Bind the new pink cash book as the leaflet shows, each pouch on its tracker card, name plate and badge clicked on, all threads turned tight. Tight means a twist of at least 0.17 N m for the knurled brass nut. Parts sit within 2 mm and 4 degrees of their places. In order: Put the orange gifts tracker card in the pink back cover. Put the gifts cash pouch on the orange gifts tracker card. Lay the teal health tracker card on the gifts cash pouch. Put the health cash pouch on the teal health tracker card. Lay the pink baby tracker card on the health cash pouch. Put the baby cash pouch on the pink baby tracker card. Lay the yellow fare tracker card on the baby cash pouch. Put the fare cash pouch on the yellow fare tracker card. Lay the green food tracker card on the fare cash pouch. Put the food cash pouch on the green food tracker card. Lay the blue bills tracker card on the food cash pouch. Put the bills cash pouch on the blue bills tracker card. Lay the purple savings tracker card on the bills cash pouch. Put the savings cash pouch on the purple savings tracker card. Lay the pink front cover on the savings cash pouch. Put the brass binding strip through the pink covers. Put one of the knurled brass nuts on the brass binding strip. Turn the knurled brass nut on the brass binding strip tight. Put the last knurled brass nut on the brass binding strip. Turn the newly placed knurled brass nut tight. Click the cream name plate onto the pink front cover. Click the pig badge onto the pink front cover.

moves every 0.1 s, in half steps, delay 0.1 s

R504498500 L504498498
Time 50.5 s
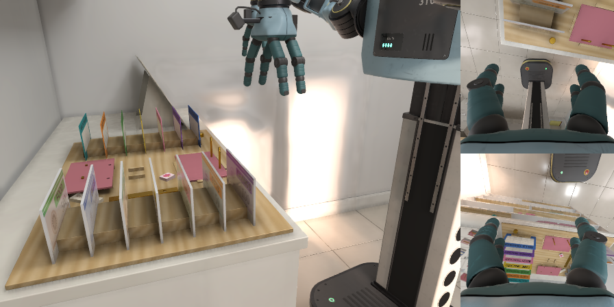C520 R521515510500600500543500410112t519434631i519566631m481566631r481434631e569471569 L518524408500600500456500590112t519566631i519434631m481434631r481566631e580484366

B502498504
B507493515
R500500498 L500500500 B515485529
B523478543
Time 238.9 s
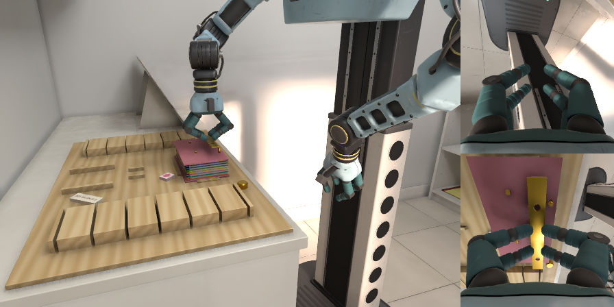C520 R482568454500600500595500530010t519487609i519513609m481513609r481487609e483503529 L567598438512588545438471573019t519518631i519482631m481482631r481518631e581504355

R507498503
R511500504
R513500506
R513500506
R513500506
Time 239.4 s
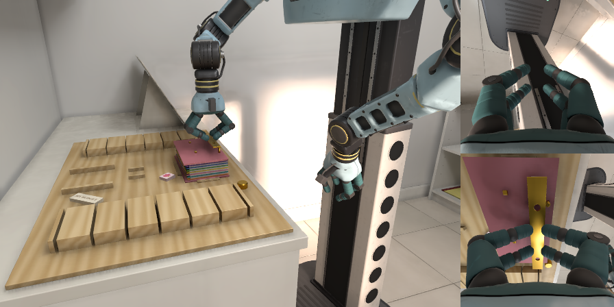C520 R483569454500600500595500530010t519487609i519513609m481513609r481487609e484504530 L567598438512588545438471573019t519518631i519482631m481482631r481518631e581504355

R513500506502500502500
R515500506
R513500504t500503498i500495496m500497499
R511504504
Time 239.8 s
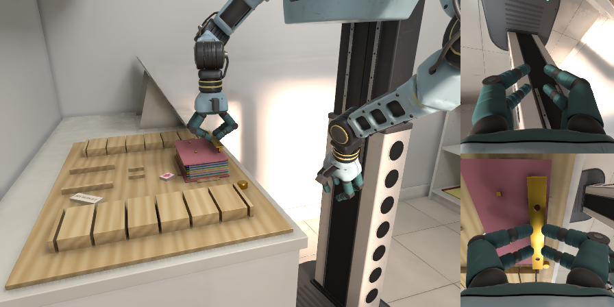C520 R485569455500600501595500530010t519487609i519513609m481513609r481487609e484504530 L567598438512588545438471573019t519518631i519482631m481482631r481518631e581504355

R507508503
R505512503
R502512502
R502512502
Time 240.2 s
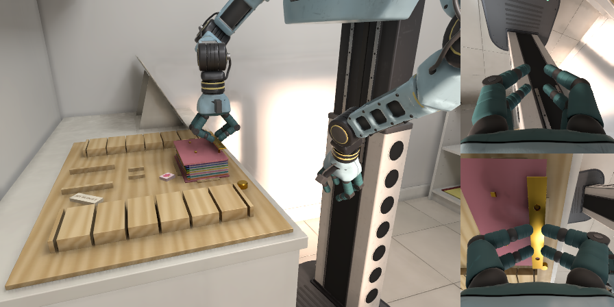C520 R486570455499600501595500530009t519487609i519513609m481513609r481487609e485504530 L567598438512588545438471573019t519518631i519482631m481482631r481518631e581504355

R502512500
R502514502
R502512502
R502512502
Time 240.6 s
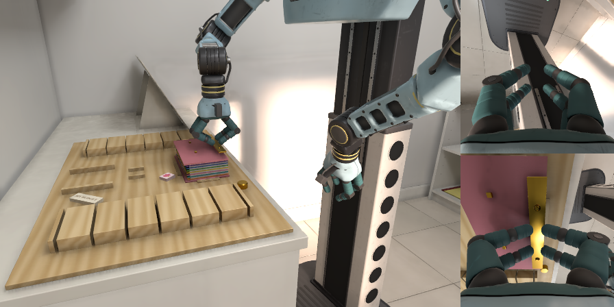C520 R486573455500600501595500530009t519487609i519513609m481513609r481487609e485505530 L567598438512588545438471573019t519518631i519482631m481482631r481518631e581504355

R502512502
R500512502
R500510502i500497498
R502498502
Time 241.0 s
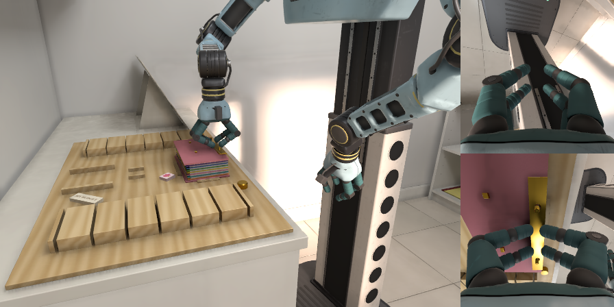C520 R486574455499600501595500530006t519488608i519510606m481513609r481487608e485505530 L567598438512588545438471573019t519518631i519482631m481482631r481518631e581504355

hold
hold
Ri500500501m500496498r500502500
hold
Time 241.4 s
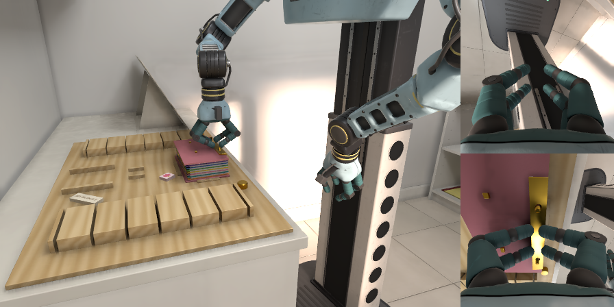C520 R486574455500600501595500530005t519488608i519509606m481514609r481488608e485505530 L566598438512588545438471573019t519518631i519482631m481482631r481518631e581504355

Rm500495497
Rt500501500m500498499r500501500
Rt500500499m500501500r500500499
Rt500498500i500502500m500503500r500498500
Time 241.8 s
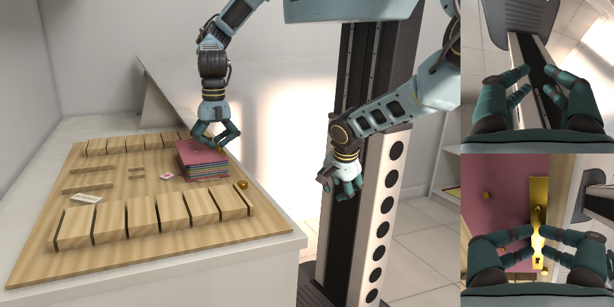C520 R487574455500600501595500530005t519488608i519509607m481514609r481488609e485505530 L567598438512588545438471573019t519518631i519482631m481482631r481518631e581504355

Rt500495500i500505500m500505500r500495500
Rt500490501i500511501m500509500r500490500
Rt500491500i500511501r500491500
Rt500494500i500509501
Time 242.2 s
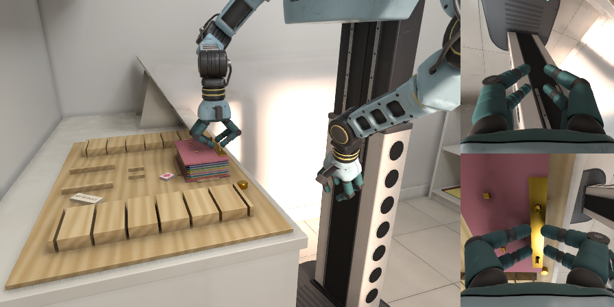C520 R487574455499600501595500530014t519484609i519514607m481518610r481484609e485505530 L567598438512588545438471573019t519518631i519482631m481482631r481518631e581504355

Rt500497500i500505501
hold
hold
R500492500i500501501
R500480500
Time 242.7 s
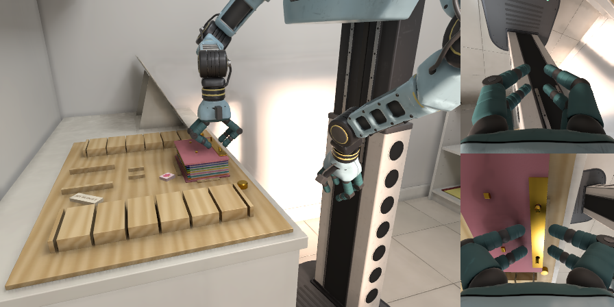C520 R487574455499600501595500530029t519477609i519522608m481523610r481477609e485505530 L567598438512588545438471573019t519518631i519482631m481482631r481518631e581504355

R505468493500490500500
R515458479498472498500
R525454464498452498500
R533456450496438499500
